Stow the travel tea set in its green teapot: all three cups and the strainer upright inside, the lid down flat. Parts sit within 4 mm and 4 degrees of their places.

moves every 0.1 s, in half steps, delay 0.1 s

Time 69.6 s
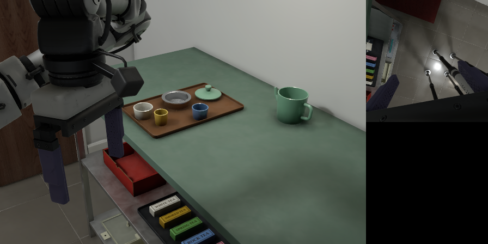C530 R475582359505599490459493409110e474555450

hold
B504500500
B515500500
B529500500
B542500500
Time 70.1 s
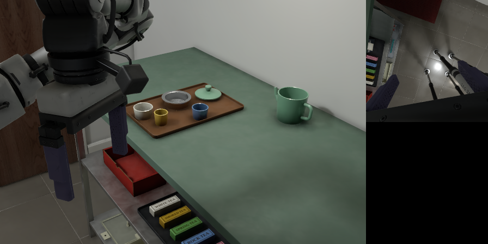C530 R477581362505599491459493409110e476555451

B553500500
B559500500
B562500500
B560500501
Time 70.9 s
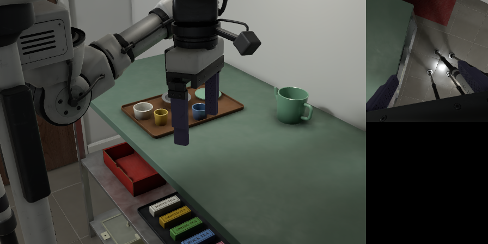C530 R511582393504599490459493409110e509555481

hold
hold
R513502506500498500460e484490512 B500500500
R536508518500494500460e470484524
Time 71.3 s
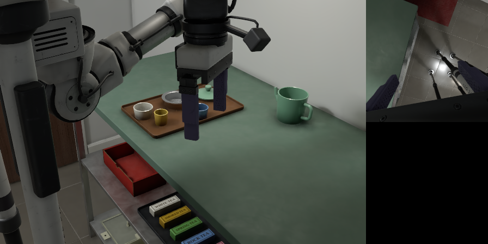C530 R514582395505599490459493409110e513555485

R561516533499488498460e471498529
R579518539500484496500e480518528
R589520545500482496460e485524525
R595524551501478497460e487522522
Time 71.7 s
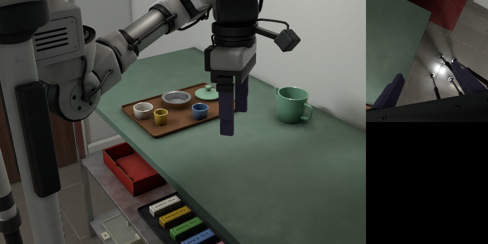C530 R528585402507599491468493406080e508556491

R595526558501474495460e484522524
R587526565501470495460e479518524
R571524577501468495468e468518533
R555526589500464493500e458520539
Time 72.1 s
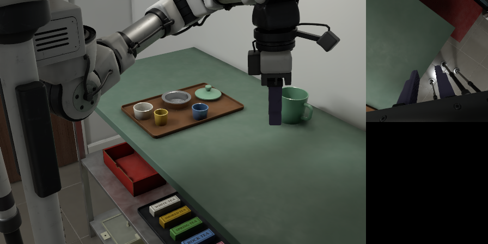C530 R547590415511599493487494401023e505560496

R534528596502464492500e445520544
R516526602503464494500e435520547
R502526606504464495500
R493526606504464495500
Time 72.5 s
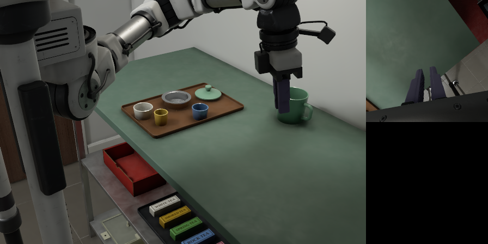C530 R553596436516599497514495401012e494565505

R485526604502464496500
R478524601502466496500
R473524600504466495500
R469526597504464495500e419522524
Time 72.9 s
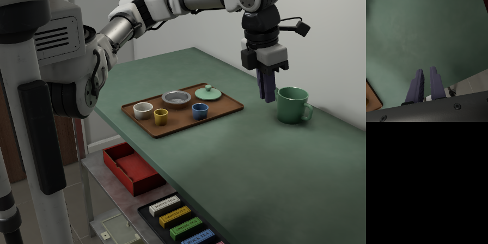C530 R549601458519598504538496408012e476569513

R465526597505464497500e417522521
R459526596505464497500e414518516
R451524594505464497500e414522511
R447524591505466497500e415522506
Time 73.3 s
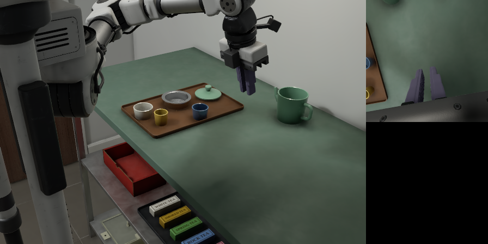C530 R541607479520597512562497421012e458573518

R442526590505466497500
R436528589504466500500
R431526585504466500500
R427526580504468500500
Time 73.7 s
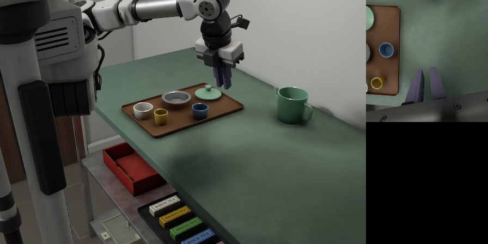C530 R528613498518596520579498439012e439578518

R422526576504470500500
R420526573504472500500
R417526568504474500500
R412528563504478500500
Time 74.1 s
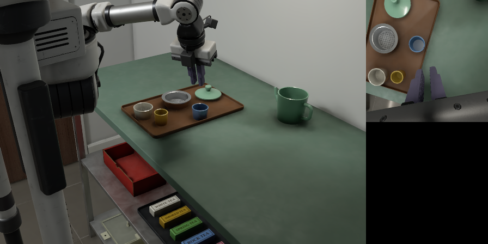C530 R511618514513596526591499458012e419581514

R409526558504480500500e415530457
R407526555503480501500
R414524551503484501500
R421522544503488501500
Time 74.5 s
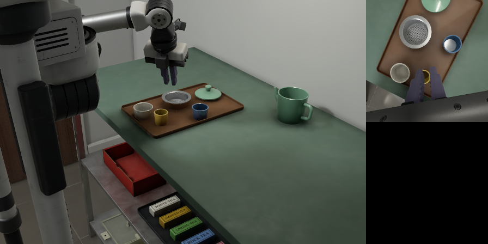C530 R492624526509595530596500472012e401587505

R440518533503492501500
R461512521
R483504510500498500500
R495500503
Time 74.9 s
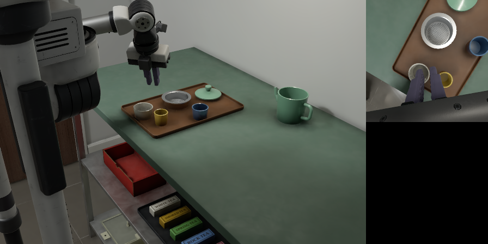C530 R481627532508594532597500477012e390590497

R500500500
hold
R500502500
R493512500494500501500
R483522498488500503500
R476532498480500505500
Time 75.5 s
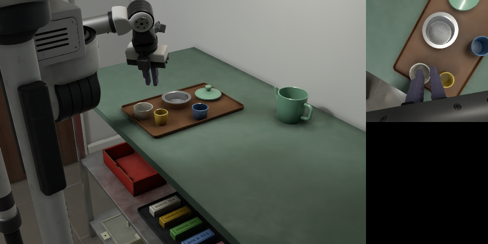C530 R480628533508595532597500477012e389591497

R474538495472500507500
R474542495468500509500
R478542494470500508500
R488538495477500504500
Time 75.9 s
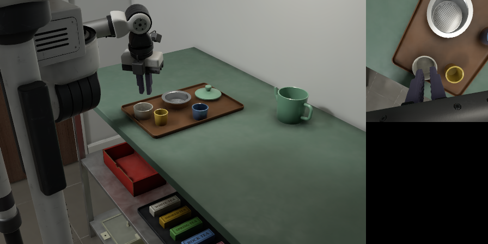C530 R475636532503599512597500477012e389593496

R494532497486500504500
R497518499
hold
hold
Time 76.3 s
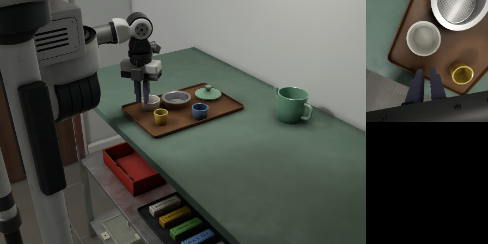C530 R473642531500600500597500477012e390596497

R505500513
R510500529
R517500545
R518500554
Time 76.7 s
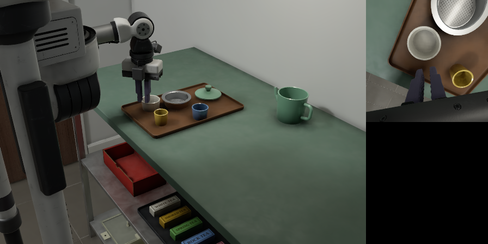C530 R474642534500600500597500477012e392595498

R516500546e528502520
R511500531
R506500515
R501500506
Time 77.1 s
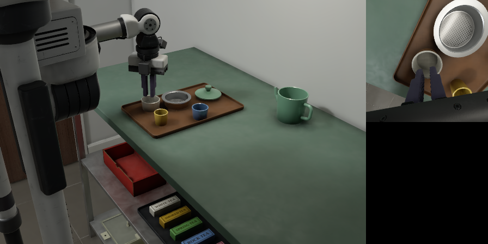C530 R477642543500600500597500477012e398595502

hold
hold
R500510500
R502522499
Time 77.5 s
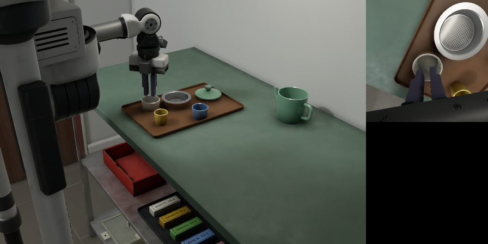C530 R477642544500600501597500477012e398595503

R502532499
R500534500
R500528500
R500522500500500500517
